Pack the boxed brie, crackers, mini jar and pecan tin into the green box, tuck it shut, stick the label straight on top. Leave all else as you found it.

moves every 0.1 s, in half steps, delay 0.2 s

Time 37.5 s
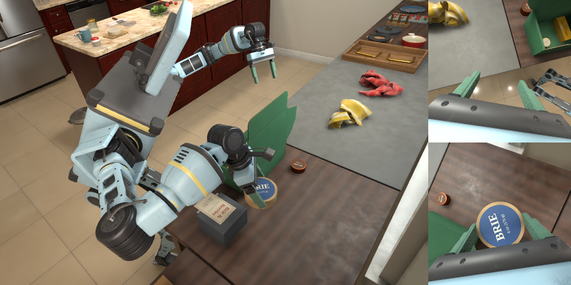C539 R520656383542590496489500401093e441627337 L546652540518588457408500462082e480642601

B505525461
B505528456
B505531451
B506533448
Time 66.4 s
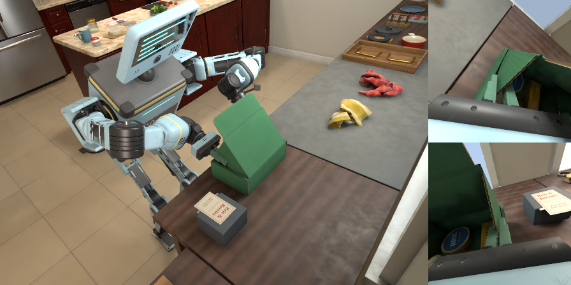C539 R497671432571530437433502426002e427618407 L532671478552572454458475413013e537638572

L477448505526544496538e493460511
L478442497530550495500
L489444504531550492500
L504444518528546489500
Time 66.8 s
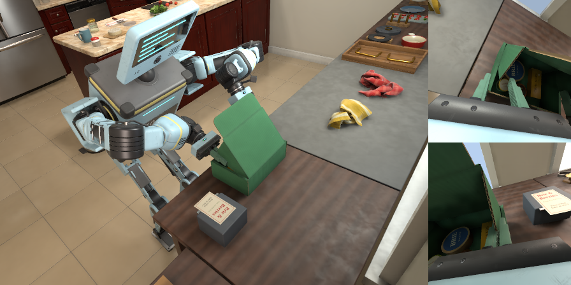C539 R497671432571530437433502426002e427619406 L526662483543578454437489423052e535630577

L524444535523540486500
L543448549519536486500
L554450550517534486500
L555452535515532487500
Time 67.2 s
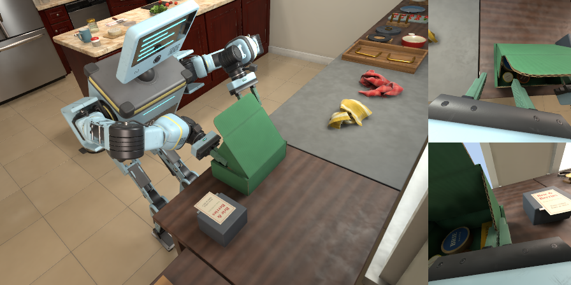C539 R497671432571530437433502426002e427619406 L528649489535583457415508448055e533626583

L551450509515534489500
L546448486518536492500
L539448463521538493500e510462438
L531452446523536493500
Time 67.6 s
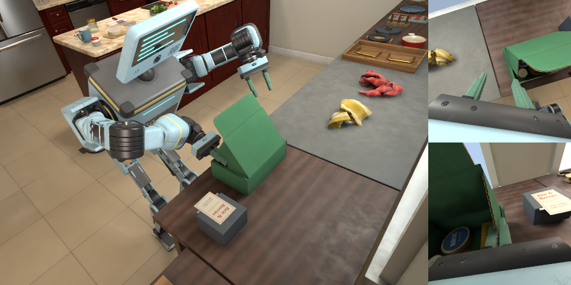C539 R497671432571530436433502426002e427619406 L538640495532585458407519469055e532626587

L515460434523538493500
L497472425524542490500
L475482415525546488540
L453492404527552487540
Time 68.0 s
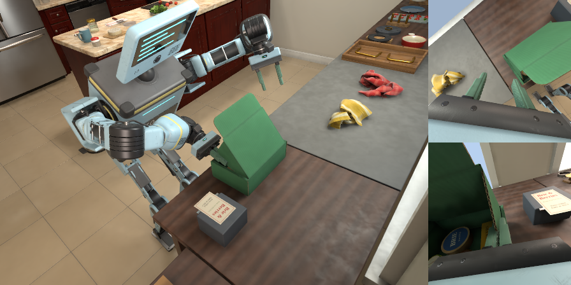C539 R497671432571530436433502426002e427619407 L544629482524591465404527504055e534616565

L439500400527554487539
L434508403525552488500
L440510424522544491500e467476410
L457508451515530493500
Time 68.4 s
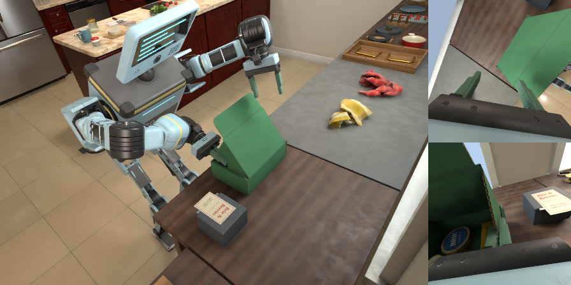C539 R497671432571530436433502426002e427619407 L536627464521594475414530541086e531611546

L472504477507516496500
L478506503
L475512520501500502500
L470522531504500505500
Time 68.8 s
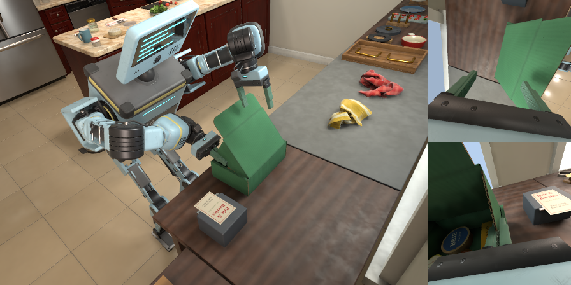C539 R497671432571530437433502426002e427619406 L526629452521596482428528564096e526607532

L468536531507500510500e510508520
L472548526511500513500e507504517
L481556519513500515500e507510508
L487560511513500515500
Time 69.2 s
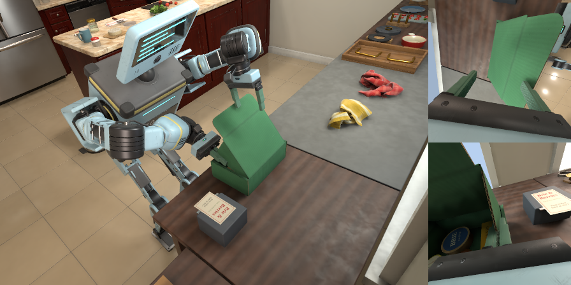C539 R497672432571530437433502426003e427619406 L519633458518597484427524565095e528609535

L494564502513500515500
L503564495513500515500
L510564491513500515484
L513564488513498515500
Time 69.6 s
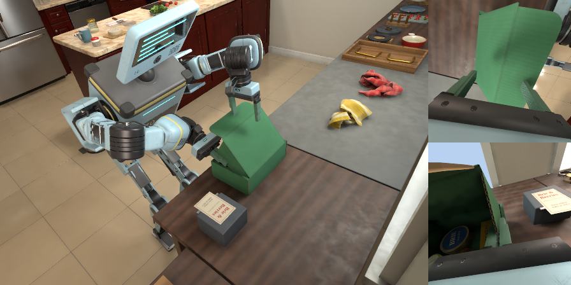C539 R497672432571531437433501426003e427619406 L517647460505600495426507566096e530614534

L515556487512498513478
L515540487510500512500
L511526488506500506500
L508516493
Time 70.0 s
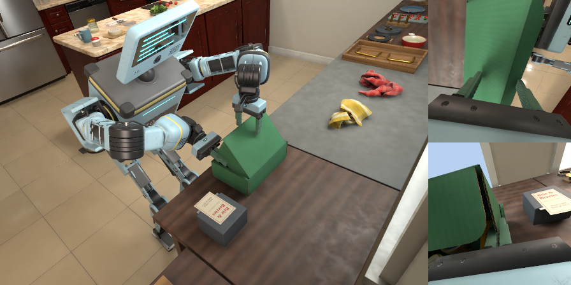C539 R497672432571531437433501426003e427619406 L519657459495600504425493566073e530620530

L505512496500500500497
L504510499500500500509
hold
hold
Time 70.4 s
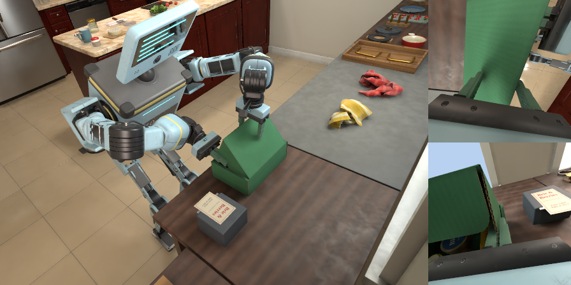C539 R497672432571531437433501426002e427619406 L520659457492599507426489566070e529621528

hold
hold
R500498500498500501516
hold
hold
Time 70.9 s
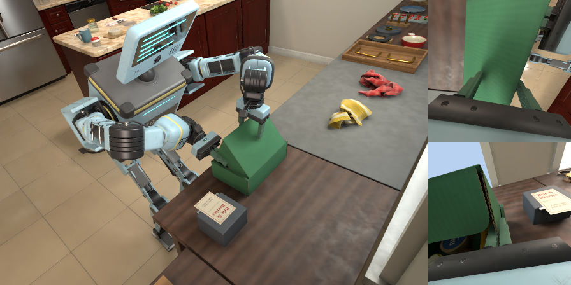C539 R497672432571531437433501426002e427619406 L520659457492599507426489566072e529621528

R500502500500500500500
R495500504e502490506 L505506496500500500493
R483494514e505472517 L508508493
R469484522497498503500e502460520 L508508493500500500497
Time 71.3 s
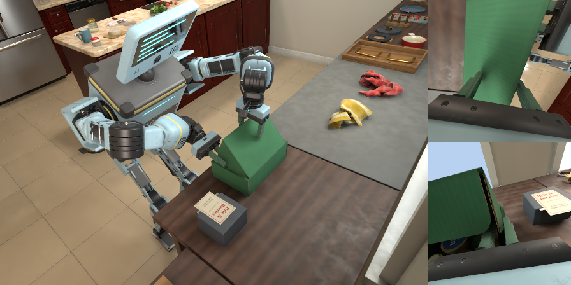C539 R497671432571531436433501426018e427619406 L520659457492599507426489566073e529621528

R456478527493492511500e492458513 L505506496
R457480524486484521500 L504506499499500496500
R469486514475474535500 L501510502493500492500
R481494506468468544500e467460494 L495520506487500485500
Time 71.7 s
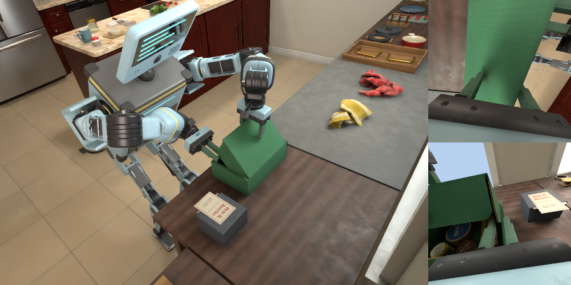C539 R488667438572533439438491422018e425609410 L521660456493599507426490566069e529621528

R485498500464466545500e466464492 L492528509480500477500
R482500491464470545515e465482482 L490532509477500474500
R476498478462476546500e462492474 L492534509475500474500
R470500457463480548500e454510462 L490534509478500478500
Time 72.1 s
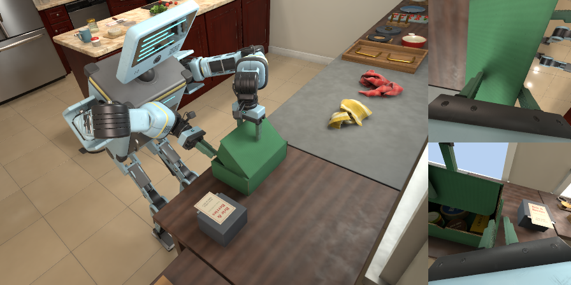C539 R485666438574540446463458417018e420603409 L519664458505600496425507566069e531622533

R466502433463480548500e433522441 L490534509484500482500
R466512412464478547500e416530434 L485528513496500495500
R468520405464472547500e404534436 L479520519512500513500
R470522407466468546500e403542445 L474518523522500522497
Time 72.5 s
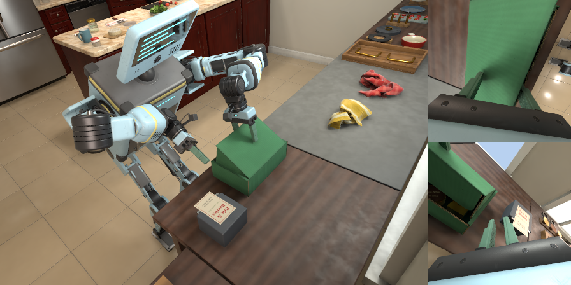C539 R477667424566551444500426433022e404606396 L516671460520596482428528564070e534624541

R472524410468466544500e403546453 L471522526522500522500
R476522426473470534500e419532469 L472526526516500518510
R482516451482478522500e444522482 L479534521513500515506
R492508475490488514500e472516490 L488536514512500511536
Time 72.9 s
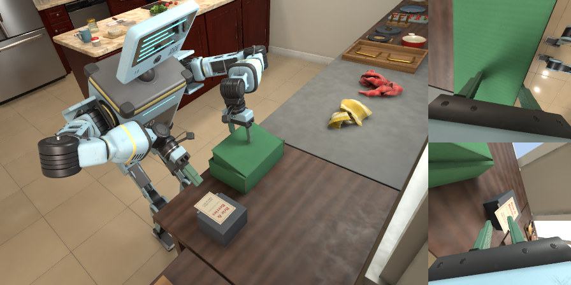C539 R471672406561557446537418455033e384614386 L511673465509599492425512565074e534626540

R499504490 L495524506
L499514503
R500498500 L502506499
L504504499501500502500
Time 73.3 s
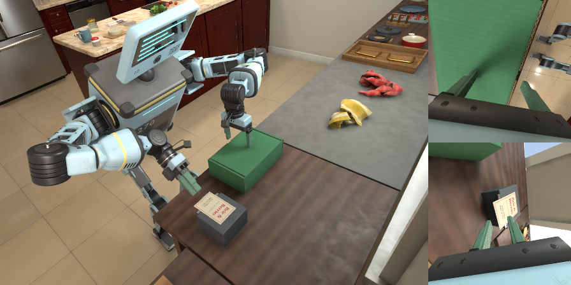C539 R470673402561559447544419461033e381616385 L509678467505600496425506566103e535628540

hold
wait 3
L502506499
L502508499
hold
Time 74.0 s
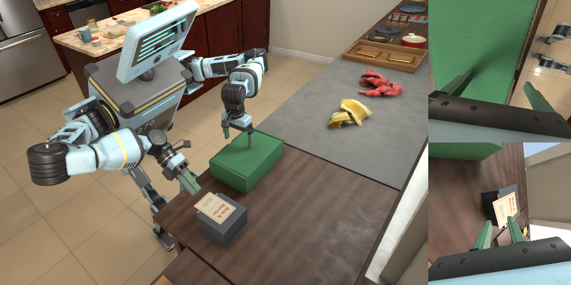C539 R470673402561559446544419461033e381616385 L509678467504600496425506566110e535628540

hold
R511510494 L502494499
R522518489 L504478499501500502460
R528518483 L513448502499500504460e497472511
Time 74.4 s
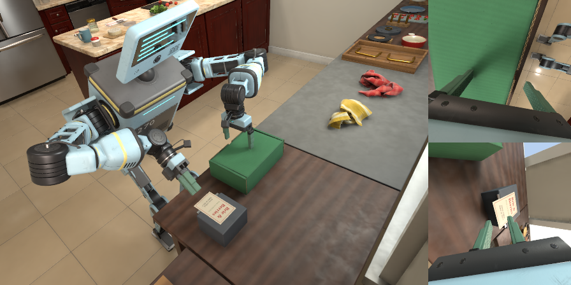C539 R470673402561559446544419461033e381616385 L509679467505600496425506566110e535629540

R527512481 L528432510496500508460
R522498485 L559448519489500512460
R515486489 L578478528485502517460
R509488495 L557496522487502512460
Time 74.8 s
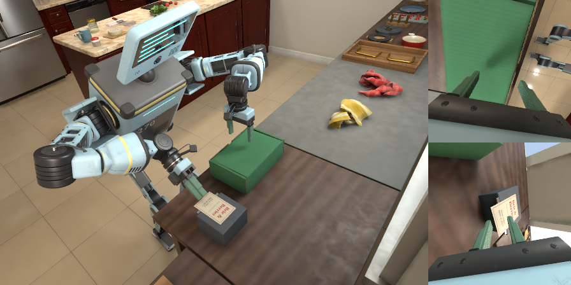C539 R475676399561559446544419461033e384618385 L512669467502600495425505566077e535624543

L521500508495500504460
L499500498500500500466
hold
hold
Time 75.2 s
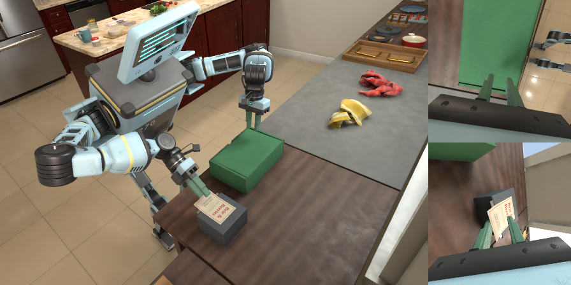C539 R478674398561559446544419461033e384618385 L523667472493599486425504566020e537628554

R501500502500502500466
hold
hold
hold
